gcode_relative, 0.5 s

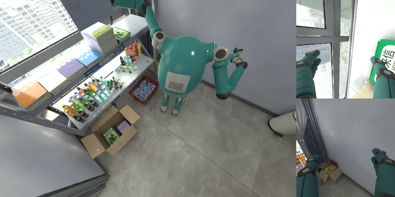R 331 -386 1000, 91 41 -7, 41 -91 -9, 126, tips 0 -75 146, 12 74 147, -12 74 147. L 257 861 1226, 27 71 -65, -21 -61 -76, 126, tips 0 72 146, 12 -71 146, -12 -71 147. Base. Camera -766 -9 1692, 44 23 -87, 34 -94 -8

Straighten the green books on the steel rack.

T2 G91 G1 X-28.1 Y38.8 Z-10.1 A-1.7 B0.8 C2.0 S126.1
